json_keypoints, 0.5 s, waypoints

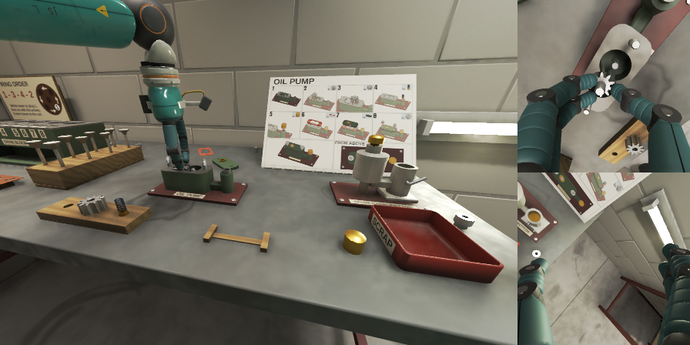R 475 -409 1133, 53 -20 -82, 52 -70 50, 126, tips 0 -75 146, 12 74 147, -12 74 147. L 564 169 896, 8 1 -100, -95 -29 -8, 15, tips 0 17 145, 12 -15 146, -12 -16 146. Base. Camera 197 -1 1021, 92 -1 -39, -2 -100 0
{"right": {"points": [411.3, -384.9, 1232.4, 437.1, -358.5, 1096.9, 512.4, -460.0, 1170.1], "thumb": [0.0, -74.9, 145.6], "index": [11.5, 73.7, 146.7], "middle": [-11.5, 73.7, 146.7]}, "left": {"points": [554.1, 167.8, 1015.5, 547.2, 164.0, 894.5, 580.6, 174.1, 897.3], "thumb": [0.0, 16.6, 145.2], "index": [11.5, -15.3, 146.4], "middle": [-11.5, -15.6, 146.4]}, "base": [0.0, 0.0, 0.000]}

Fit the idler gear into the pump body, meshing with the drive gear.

{"right": {"points": [411.4, -384.9, 1232.3, 437.1, -358.5, 1096.8, 512.4, -460.0, 1170.0], "index": [11.5, 73.6, 146.8], "middle": [-11.5, 73.6, 146.8]}, "left": {"points": [553.1, 168.9, 1030.3, 533.6, 161.3, 908.3, 592.1, 179.0, 913.2], "thumb": [0.0, 31.1, 145.3], "index": [11.5, -29.7, 146.3], "middle": [-11.5, -29.2, 146.3]}}
